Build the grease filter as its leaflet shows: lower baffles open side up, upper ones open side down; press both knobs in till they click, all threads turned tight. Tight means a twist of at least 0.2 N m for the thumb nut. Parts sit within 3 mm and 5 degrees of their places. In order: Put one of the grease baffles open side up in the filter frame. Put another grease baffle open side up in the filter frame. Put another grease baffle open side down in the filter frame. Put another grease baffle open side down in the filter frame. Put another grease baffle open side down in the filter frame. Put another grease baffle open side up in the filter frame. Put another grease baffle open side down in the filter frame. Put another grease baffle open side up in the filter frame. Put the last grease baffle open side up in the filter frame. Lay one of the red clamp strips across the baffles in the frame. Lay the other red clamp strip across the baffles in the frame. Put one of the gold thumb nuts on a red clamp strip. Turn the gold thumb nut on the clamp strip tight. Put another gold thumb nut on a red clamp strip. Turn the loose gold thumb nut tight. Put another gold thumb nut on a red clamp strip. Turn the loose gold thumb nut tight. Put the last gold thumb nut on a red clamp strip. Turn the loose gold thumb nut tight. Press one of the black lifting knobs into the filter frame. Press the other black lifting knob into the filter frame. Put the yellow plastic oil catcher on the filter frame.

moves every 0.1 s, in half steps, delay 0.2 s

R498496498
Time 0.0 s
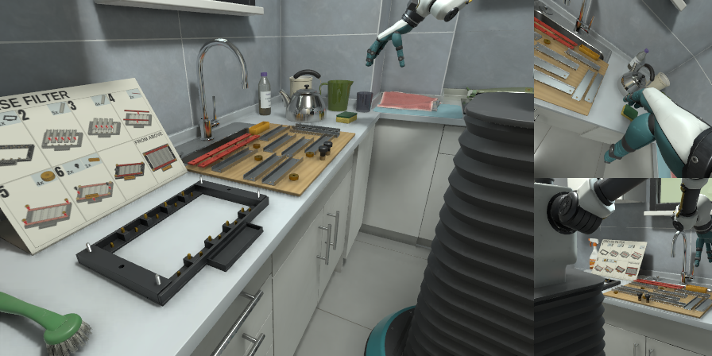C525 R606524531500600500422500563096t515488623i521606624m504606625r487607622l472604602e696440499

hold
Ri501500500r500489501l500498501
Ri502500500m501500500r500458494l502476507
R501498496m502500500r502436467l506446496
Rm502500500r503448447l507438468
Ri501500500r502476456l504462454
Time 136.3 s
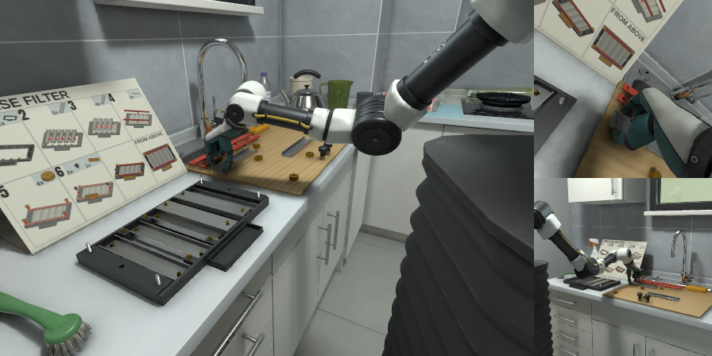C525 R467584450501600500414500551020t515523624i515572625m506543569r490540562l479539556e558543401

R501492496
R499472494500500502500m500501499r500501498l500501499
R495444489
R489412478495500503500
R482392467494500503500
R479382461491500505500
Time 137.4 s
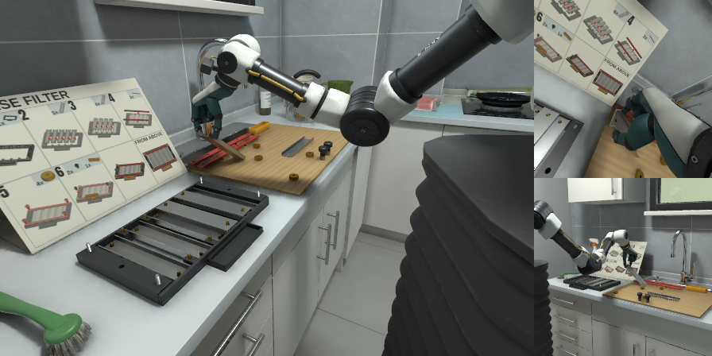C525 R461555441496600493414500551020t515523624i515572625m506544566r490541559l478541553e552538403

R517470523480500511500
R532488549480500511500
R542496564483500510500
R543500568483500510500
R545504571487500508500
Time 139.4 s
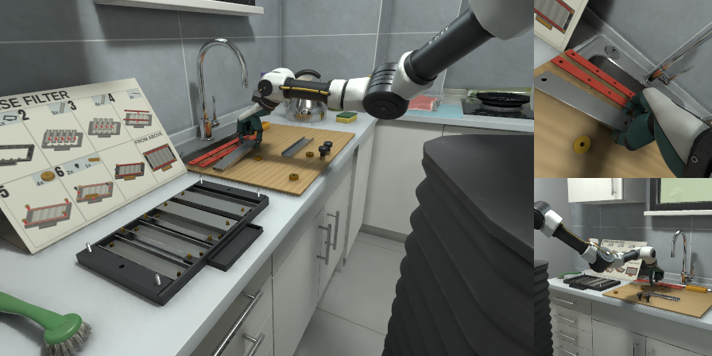C525 R487581485500600498414501551020t515523624i515572625m506544566r490541559l478541553e569530421

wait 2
Rt501503500i500497500
Rt501500500i500499500
Rt500498500i500502500
Rt500496500i500504500
Ri500504500
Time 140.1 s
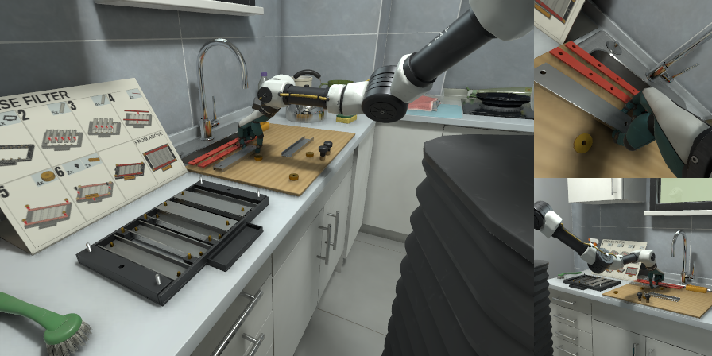C525 R487584485500600500414500551021t515522624i515572626m506544566r490541559l478541553e569531420

Rt500497500m500500501r500500501l500500501
Rt500498500m500499504r500499504l501498503
Rm500500505
R499488496m500500505r500499504l501499503
R497472490m500500504l500500502
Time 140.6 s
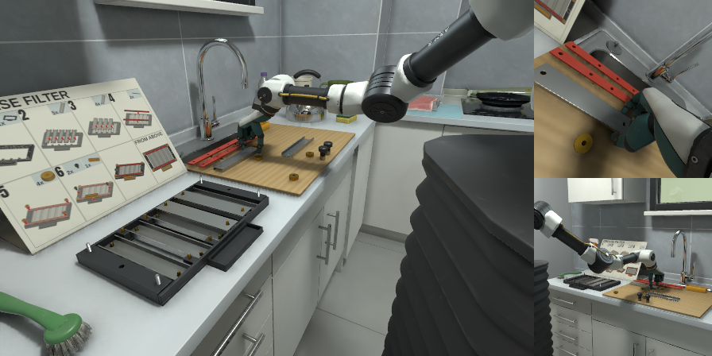C525 R487584485500600500414500551027t515518624i515577626m506544568r490541560l478540555e569531420

R486466472r500500502l500500502
R473476446r500500502l500500502
R462492426m500500501r500500502
R456502421
R466510439
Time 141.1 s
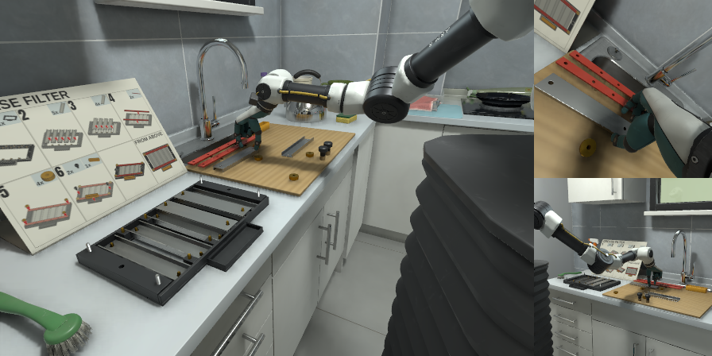C525 R484580480500600500414500551028t515517624i515577626m506544573r490540565l479539558e569532419

R481520463
R494520485
hold
hold
hold
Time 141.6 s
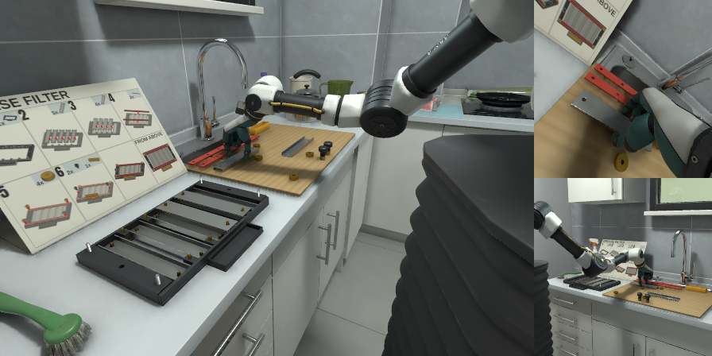C525 R477584468501600500414500551028t515517624i515577626m506544574r490540566l479539559e566538412

Rt500505500i500494500
hold
Ri500494500
Rt500504500i500494500
Ri500495499
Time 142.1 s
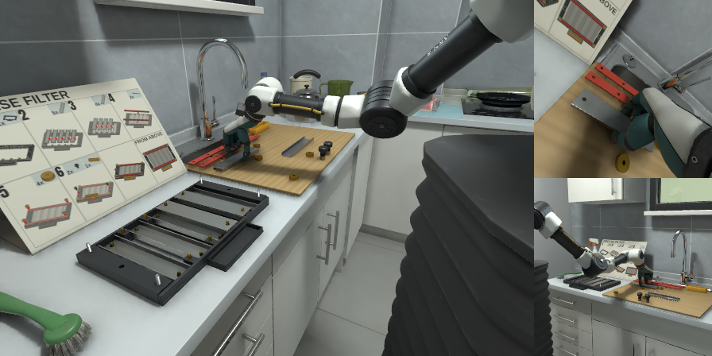C525 R477584468500600500414500551022t515521624i515572626m506544574r490540566l479539559e566538412

Rt501511498i501488497m500500498r500500498l500500498
R502498498t502518495i503481494m500500497r500500497
Rt502520495i503481495m500500497l501500497
Rt502521494i503480494m500500497r500500497
Rt501521495m500500497r500500497l501501498
Rm500500497l501500498
Rm500500497r500500497l500500498
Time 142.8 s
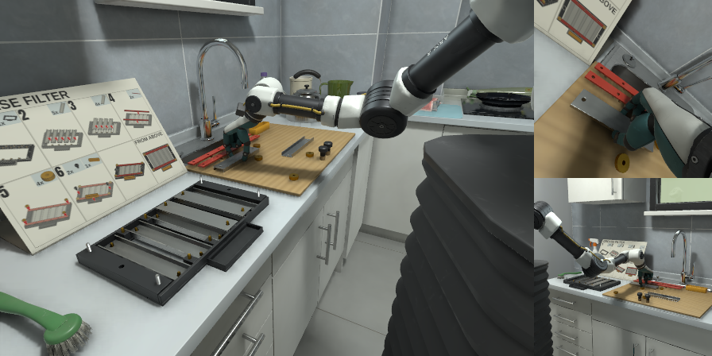C525 R477584469500600500414500551019t515522624i516570625m506544570r490540562l479539556e566538412

hold
Rm500500497r500501497l500500498
R501486496
R501466496t502521495m500500497l500501498
R501440494500498500500m500501498r499501498
R500418486500494500500
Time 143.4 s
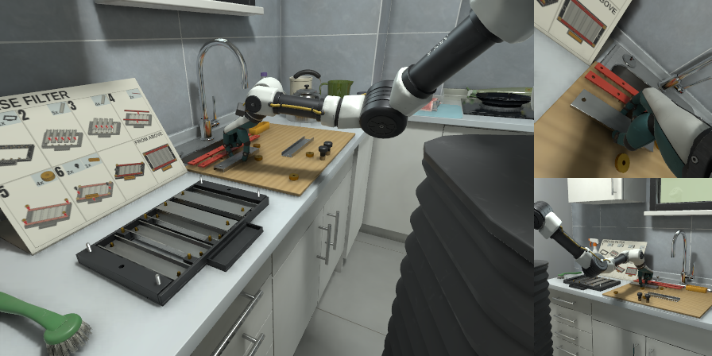C525 R477584468500600500414500551019t515522624i516570625m507544565r491541558l479540553e566538412

R494424467500484500500
R488450440500472500500m500501499r500502499l500501499
R484480421500462500500
R482494413500458500500
R481496415500458500500
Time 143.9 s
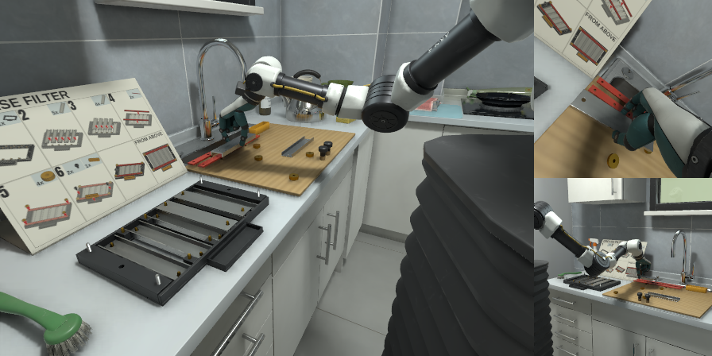C525 R476570463500600500410500543020t515523624i516570625m506545563r490542556l478541551e568536415

R482496413498458500500
R482496413498458500500
R482496413500458500500
R482496413500458500500
R482494413500460500500
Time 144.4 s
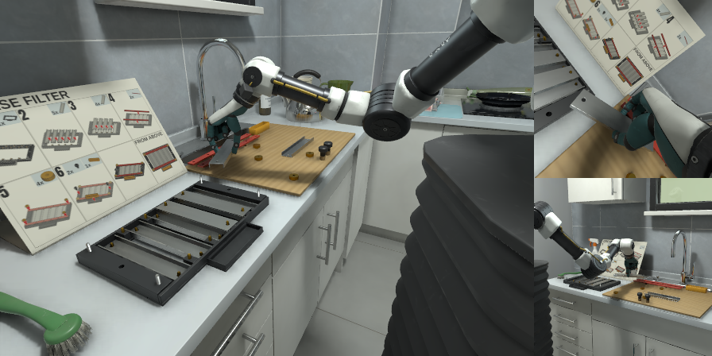C525 R471570443500600500400500510020t515523624i516570625m506546563r490543556l478541551e567540411

R482496413498460500500
R482494413498458500500
R481496415500458500500
R483496415500458500500
R482496413500458500500
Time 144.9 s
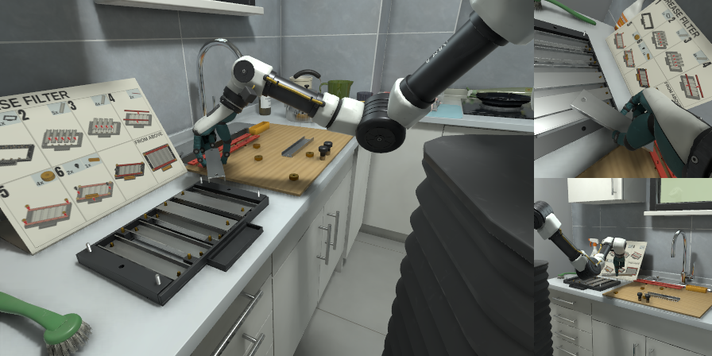C525 R467570422500600500403501476020t515523624i516570625m506546563r490543556l478541551e560543402

R482496413498458500500
R481496415500460500500
R483496415500460500500
R482494413500460500500
R482494413498458500500
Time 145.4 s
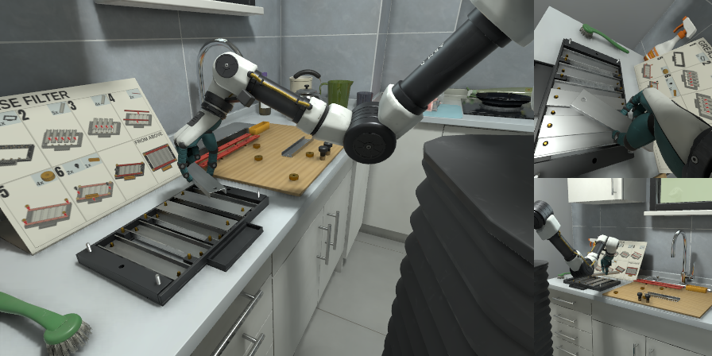C525 R462570402500600500417500444020t515523624i516570625m506546563r490543556l478541551e551545391

R481494415500458500500
R483496417500460500500
R486496425500466500500
R490496440500472500500
R493496463500482500500t503521495i502481495
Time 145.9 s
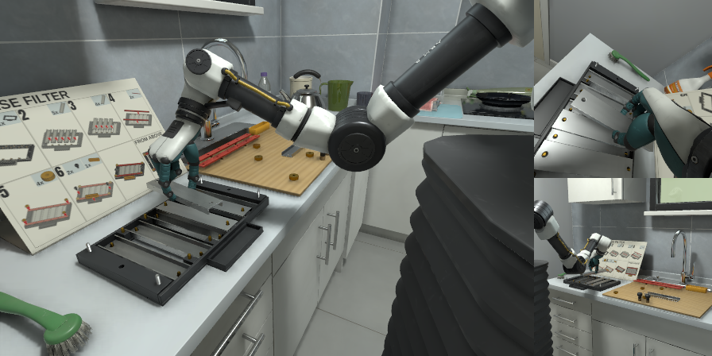C525 R457570382500600501440501420020t515523624i516570625m506546563r490543556l478541551e541543378

R498496482
hold
hold
hold
R500520498500498502500
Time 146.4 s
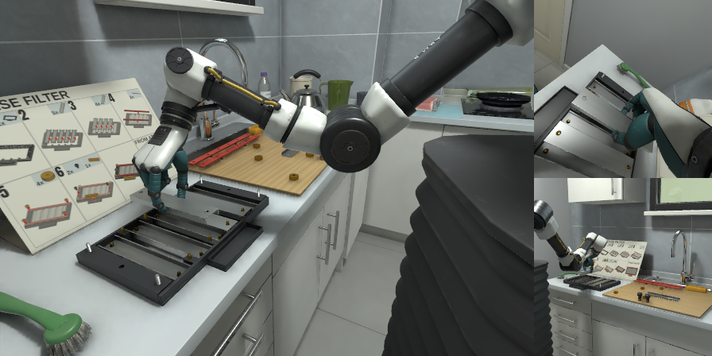C525 R455570374500600501452501412020t516523624i515570625m506546563r490543556l478541551e536541373

R500542498499498504500
R502556498499498504500
R502552498
R502540498
R501526496
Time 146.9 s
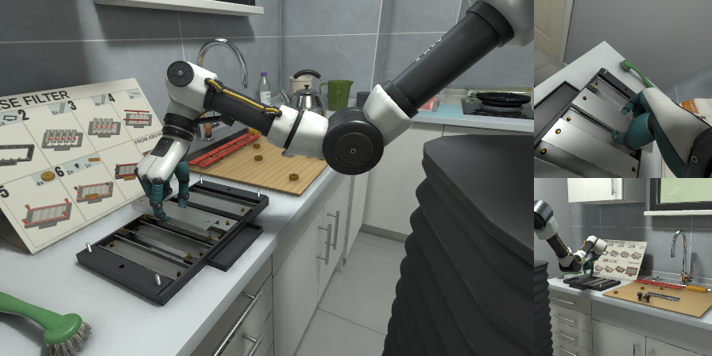C525 R455577374499600500453499412020t516523624i515570625m506546563r490543556l478541551e538542373

R501518496
R501514496
R502508498
hold
hold
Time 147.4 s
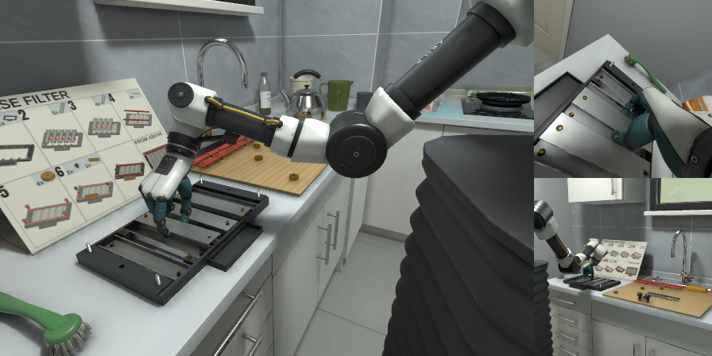C525 R455585374498600500453499412020t516523624i515570625m506546563r490543556l478541551e539543372

R502498498t501510498i501489498
Rt500499500i500499500
Rt500498500i500502500
Rt500496500i500504500
Rt500497500
Rt500497500
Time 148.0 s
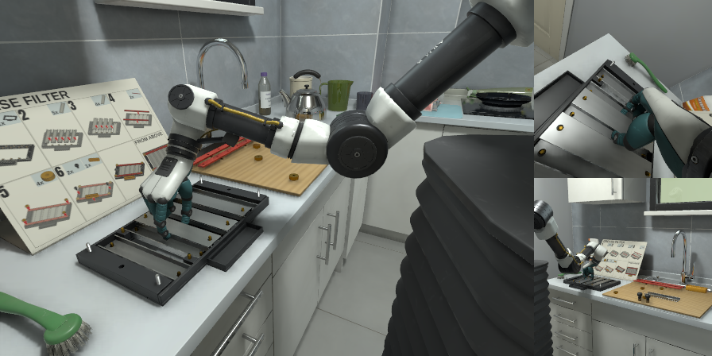C525 R455585374498600500453499412023t516521624i515572626m506546563r490543556l478541551e539543372

hold
hold
R502484498
R502464498
R502438500500502500500m500499502r500499501l500499501
R501418504500506500500m500498506r500499502
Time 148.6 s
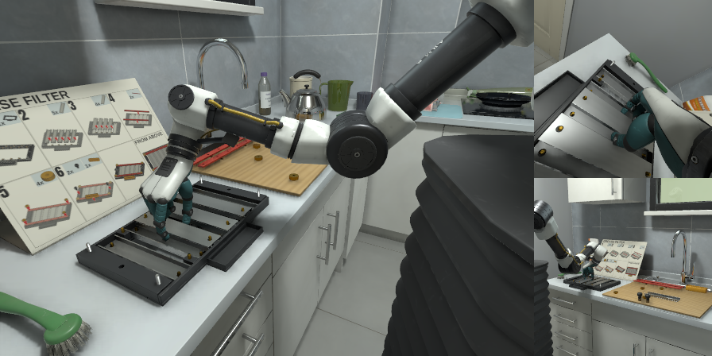C525 R455585374498600500453499412027t516518624i515575626m506546563r490543556l478541551e539543372

R500424512500516500500m500498507r500498506l501498505
R501452520500528500500m500499507r500499504l501499504
R502482527500536498500t500501500m500500506r500497505
R502496529500540498500r500498503l500500502
R500498530500540500500r500499503
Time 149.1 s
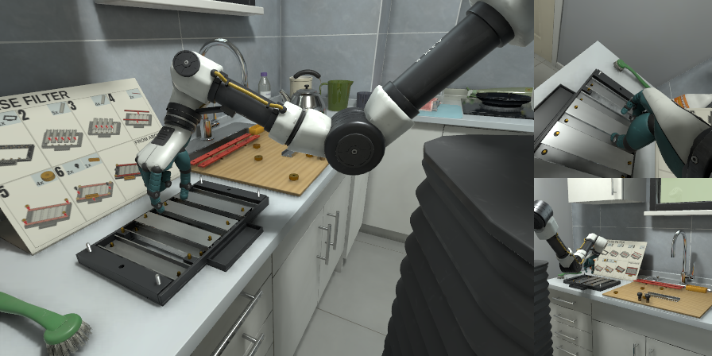C525 R455570376498600500445499417026t516518624i515575626m506543570r490541560l479539555e539543374

R500498528500540500500r500500502l500500502
R502498529500540500500m500500501
R502496529500540500500r500501502l500500502
R502496531500540500500
R502496531500540500500
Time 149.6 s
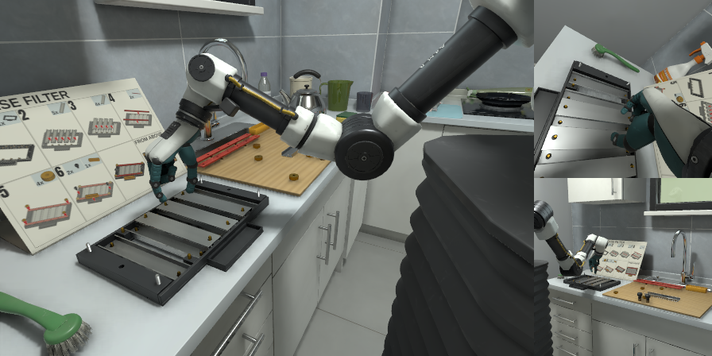C525 R455570384499600500421499439026t516518624i515575626m506543574r490539564l478539557e544546376

R502498529500540500500l501500501
R502498529500540500500
R502496529500538500500
R500496528500538500500
R501496524502534500500
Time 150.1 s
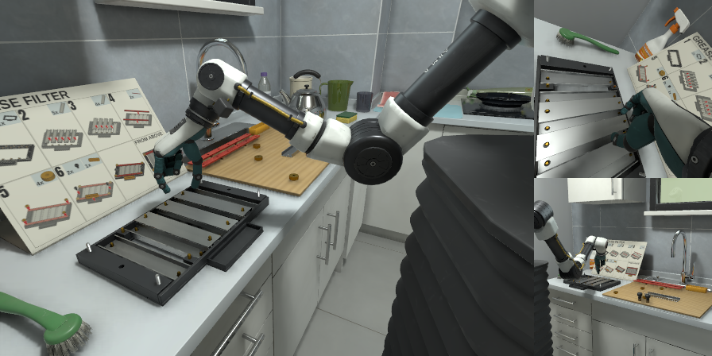C525 R455570391499600500405499468026t516518624i515575626m506543574r490540566l479539559e548548376

R502498516502526500500
R503496510500516500500
R501496504500508500500
R502496500
hold
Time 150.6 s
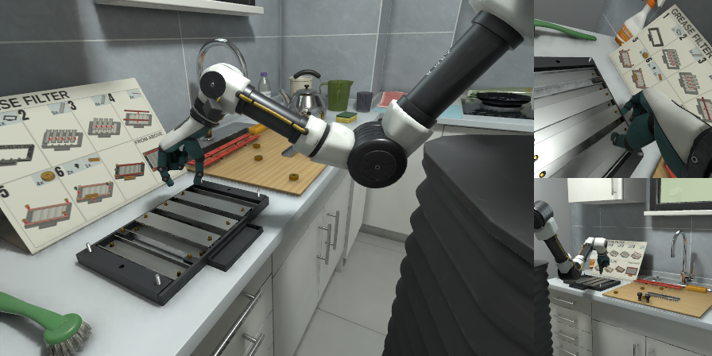C525 R455570397499600500400499493026t516518624i515575626m506543574r490540566l479539559e549549376

hold
hold
B501498493
B503495480
B505491465
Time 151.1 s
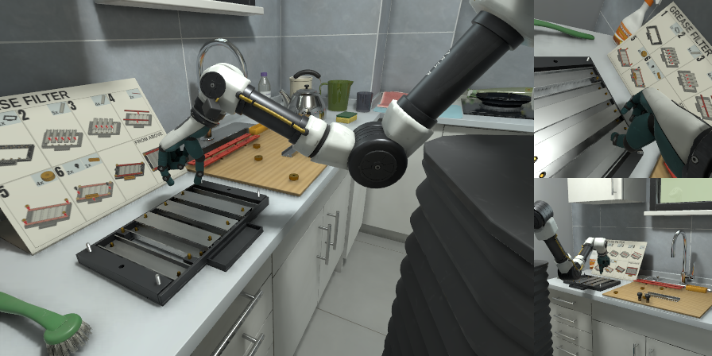C525 R455570397499600500400499494026t516518624i515575626m506543574r490540566l479539559e549550375

B507488452
B508484441
B509482433
B509481427
B510480423
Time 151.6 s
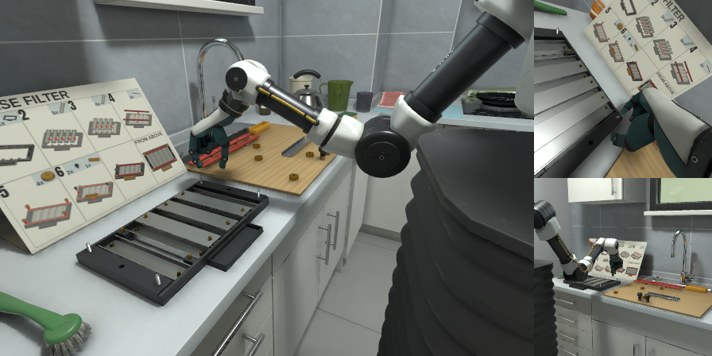C525 R468570424500600500400500510026t516518624i515575626m506543574r490540566l479539559e556549386

B510480423
B509481428
B508483433
B508485443
B507488454
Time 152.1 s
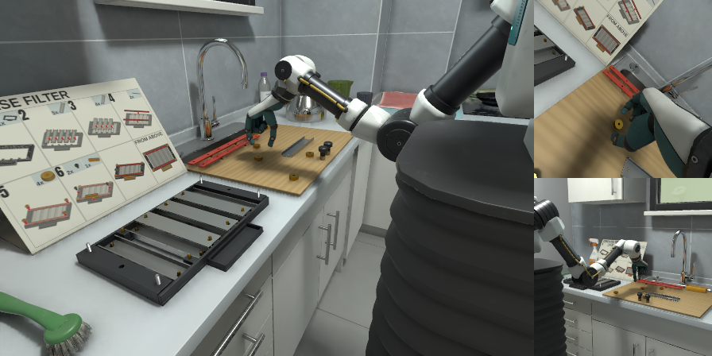C525 R499570463499600500407499536026t516518624i515575626m506543574r490540566l479539559e574550403

B504492468
B502495481
hold
hold
hold
